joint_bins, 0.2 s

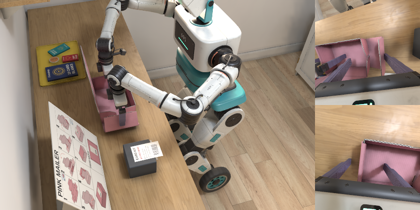R joints 103 22 -108 87 -77 77 -113, 493 -87 14, 0 1 -100, 9 100 1, 127. L joints 90 37 -77 86 -81 93 -134, 509 140 86, -2 -23 -97, 9 97 -23, 128. Torso joints 266. Base. Camera 747 1176 1199, -26 -65 -72, -93 37 1

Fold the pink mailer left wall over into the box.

128 128 128 128 128 128 128 255 109 147 136 127 138 112 105 235 128 128 128 128
